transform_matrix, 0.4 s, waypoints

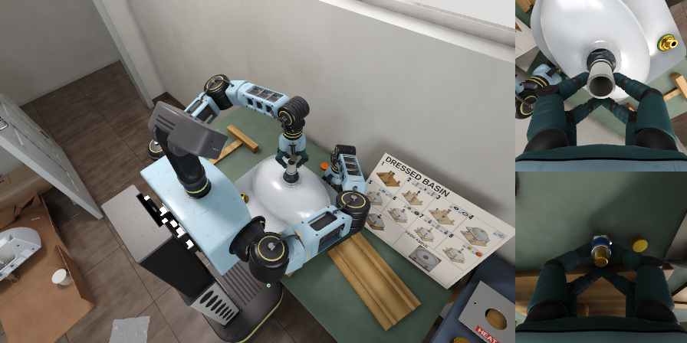R 543 -119 30, -14 1 -99, -7 -100 0, 18, tips 19 -17 131, 19 17 130, -19 6 127, -19 -5 127. L 380 -30 303, 0 -1 -100, -70 71 -1, 25, tips 18 20 131, 19 -21 130, -19 -5 127, -19 6 127. Base. Camera -43 -388 1013, 35 47 -81, 73 -68 -7
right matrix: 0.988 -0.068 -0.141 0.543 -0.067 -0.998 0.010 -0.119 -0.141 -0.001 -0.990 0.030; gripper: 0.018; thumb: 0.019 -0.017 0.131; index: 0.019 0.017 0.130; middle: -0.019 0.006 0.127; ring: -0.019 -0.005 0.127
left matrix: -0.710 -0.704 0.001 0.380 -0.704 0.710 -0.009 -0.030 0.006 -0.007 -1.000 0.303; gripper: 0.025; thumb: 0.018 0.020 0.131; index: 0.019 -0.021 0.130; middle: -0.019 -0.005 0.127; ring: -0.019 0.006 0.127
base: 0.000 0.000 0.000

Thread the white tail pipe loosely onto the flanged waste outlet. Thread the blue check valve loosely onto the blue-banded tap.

right matrix: 0.988 -0.068 -0.141 0.543 -0.067 -0.998 0.010 -0.119 -0.141 0.000 -0.990 0.031; gripper: 0.003; thumb: 0.019 0.001 0.124; index: 0.023 -0.012 0.114; middle: -0.019 -0.010 0.118; ring: -0.019 0.010 0.118
left matrix: -0.776 -0.631 0.004 0.381 -0.631 0.776 -0.002 -0.031 -0.002 -0.004 -1.000 0.305; gripper: 0.010; thumb: 0.018 0.008 0.127; index: 0.019 0.001 0.122; middle: -0.019 0.001 0.124; ring: -0.019 0.000 0.124
